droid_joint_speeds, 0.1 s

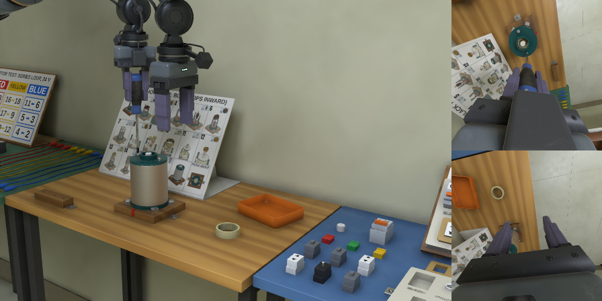R joints 111 58 -108 127 -83 8 46, 384 -274 289, 1 0 -100, -93 -37 -1, 62. L joints 117 8 -113 105 -64 21 87, 420 -6 299, 0 -1 -100, -99 16 0, 30. Torso joints 496. Base. Camera -109 -1184 514, 54 80 -27, 83 -56 1

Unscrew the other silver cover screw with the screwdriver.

[0.00, 0.00, 0.00, 0.00, 0.00, 0.00, 0.00, 0.34, 0.22, -0.12, -0.27, 0.02, 0.33, 0.17, -2.12, 0.99, 0.001, 0.000, 0.000, 0.00]
